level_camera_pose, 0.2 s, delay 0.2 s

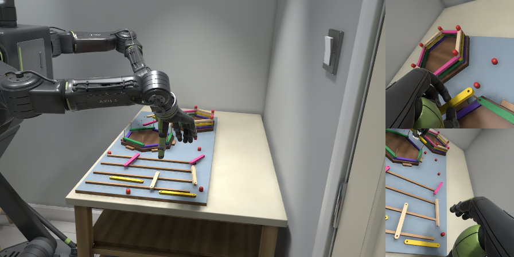R -38 380 914, 3 100 7, 44 -7 90, 96, tips 15 -12 123, 21 106 124, 4 106 125, -13 107 122, -28 104 102. L -96 480 1411, 1 100 0, -60 0 -80, 2, tips 18 -34 106, 18 -58 107, 7 -44 67, -10 -41 60, -22 -40 54. Base. Camera 557, 2 34 94, 100 -5 0
R491595478503600507544493590096t500500500i500500500m500500500r500500500l500500500 L476620603501600500440500420002t500500500i500500500m500500500r500500500l500500500 B500500500

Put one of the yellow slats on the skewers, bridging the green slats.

R490595478503600506544493590096 L476621602502600500440501420000t500498499i500502499
